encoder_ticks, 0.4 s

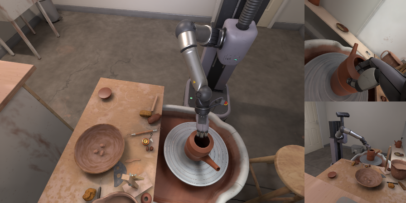R joints 133 33 29 93 -76 -25 53, 604 -142 106, 1 19 -98, 100 0 1, 8, tips 14 27 104, 18 50 105, 3 44 102, -10 47 101. Torso joints 493. Camera 935 -310 819, -54 -13 -83, -19 98 -2
3564,2424,2382,3107,1181,1760,2654,8,14,27,104,18,50,105,3,44,102,-10,47,101,493

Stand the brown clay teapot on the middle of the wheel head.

3577,2430,2391,3107,1195,1742,2637,45,12,5,105,18,75,105,3,68,105,-10,68,102,493
